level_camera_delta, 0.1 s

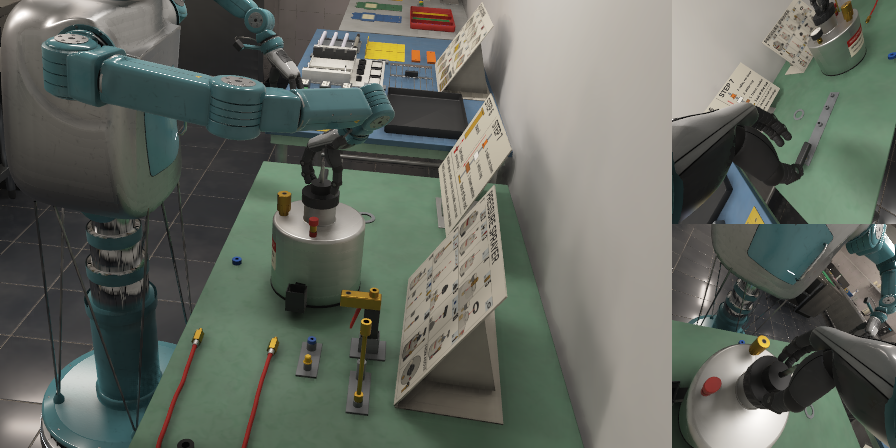R 11 619 1310, 0 100 2, -71 -1 71, 54, tips 15 12 124, 23 81 125, 7 81 125. L -100 620 1812, 0 100 0, -81 0 58, 40, tips 15 -19 124, 24 -74 125, 7 -75 125. Base. Camera 868, 3 48 88, 100 -6 0

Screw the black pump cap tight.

R500501500499446499500t500500500i500500500m500500500 L500500500500500500501t500500500i500499500m500500500
